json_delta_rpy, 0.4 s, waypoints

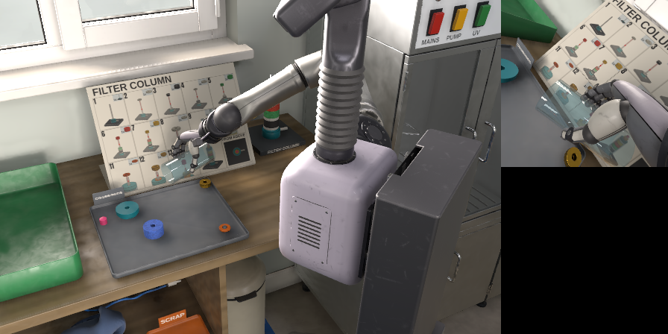R 554 -196 96, 18 20 -96, 97 -19 14, 53, tips 14 7 105, 17 72 106, 3 71 106, -11 71 102. Base. Camera -243 683 811, 47 -71 -53, -83 -55 -1

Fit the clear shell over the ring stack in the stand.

{"arm": {"position": {"x": -8.5, "y": -34.2, "z": 41.9}, "rotation": {"roll": -6.5, "pitch": 1.4, "yaw": -0.1}, "grip": 0.47, "thumb": {"thumb_x": -2.0, "thumb_y": 16.0, "thumb_z": -2.0}, "index": {"index_x": 0.0, "index_y": -4.4, "index_z": 0.0}, "middle": {"middle_x": 0.3, "middle_y": -8.1, "middle_z": -1.0}, "ring": {"ring_x": 0.2, "ring_y": -3.0, "ring_z": -0.1}}, "base": {"forward": 0.0, "left": 0.1, "turn_left": 0.0}}
